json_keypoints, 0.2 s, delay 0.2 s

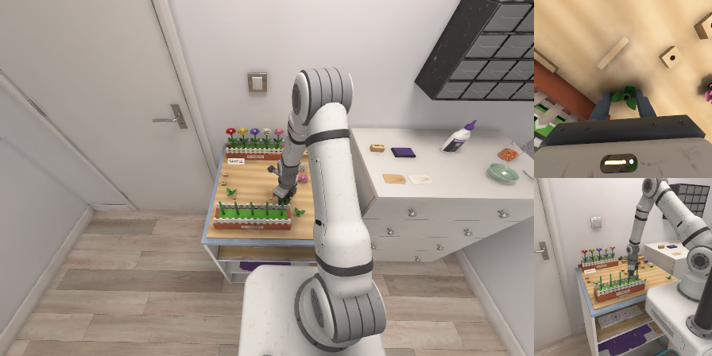R 494 88 28, 0 0 -100, 80 -61 0, 44. Base. Head 2 51. Camera 0 152 793, 63 2 -78, 3 -100 0
{"arm": {"points": [494.3, 88.2, 148.0, 468.7, 106.9, 28.0, 519.3, 68.3, 28.1]}, "base": [0.0, 0.0, 0.000], "head": [0.031, 0.890]}

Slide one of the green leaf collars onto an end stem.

{"arm": {"points": [494.8, 89.3, 166.6, 470.0, 107.2, 46.6, 518.7, 70.1, 46.6]}, "base": [-0.1, 0.0, 0.000], "head": [0.029, 0.888]}
